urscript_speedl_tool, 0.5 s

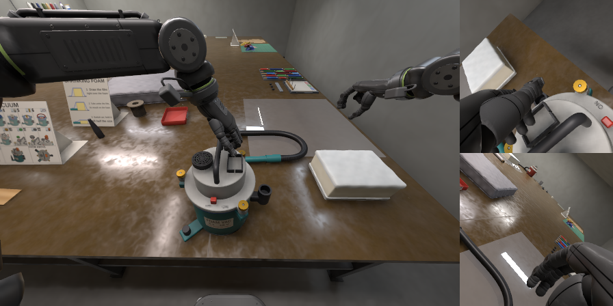R 344 216 414, -5 97 25, -20 -26 95, 32, tips 12 17 105, 20 62 105, 5 61 105, -8 34 55, -18 33 50. L -39 240 278, -31 95 1, -95 -31 3, 0, tips 54 -80 67, 19 -68 88, 4 -70 94, -11 -66 89, -27 -58 77. Base. Head 0 43. Camera 570, 0 68 73, 100 0 0

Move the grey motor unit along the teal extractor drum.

speedl(in_tool([0.000, 0.000, 0.000, 0.00, 0.00, 0.00]), a=5) # right
rq_move(153) # right
set_thumb([0.000, 0.000, 0.000]) # right
set_index([0.000, 0.000, 0.000]) # right
set_middle([0.000, 0.000, 0.000]) # right
set_ring([0.000, 0.000, 0.000]) # right
set_little([0.000, 0.000, 0.000]) # right
speedl(in_tool([0.001, -0.024, 0.090, 0.00, 0.00, 0.00]), a=5) # left
rq_move(255) # left
set_thumb([0.000, 0.000, 0.000]) # left
set_index([0.000, 0.000, 0.000]) # left
set_middle([0.000, 0.000, 0.000]) # left
set_ring([0.000, 0.000, 0.000]) # left
set_little([0.000, 0.000, 0.000]) # left
set_base([0.000, 0.000, 0.000])
set_head([0.00, 0.00])
